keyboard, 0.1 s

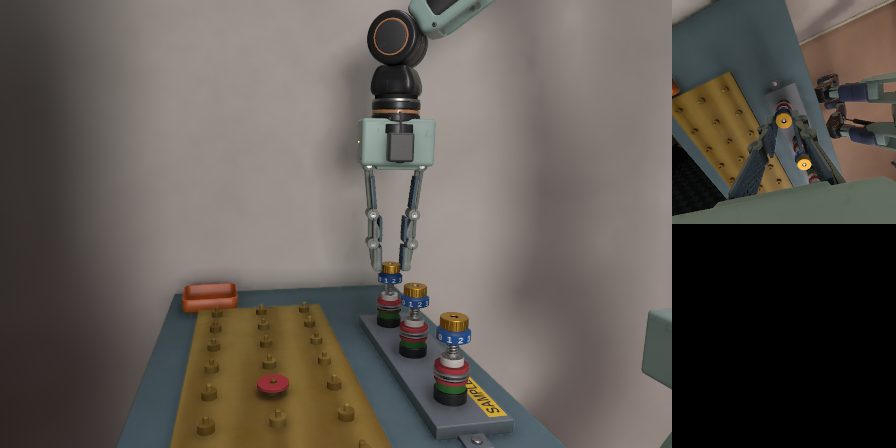R 78 156 679, 0 100 0, 100 0 6, 26. Base. Camera 1125, 0 17 99, 100 -1 0

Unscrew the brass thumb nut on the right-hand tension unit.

> q11 x4
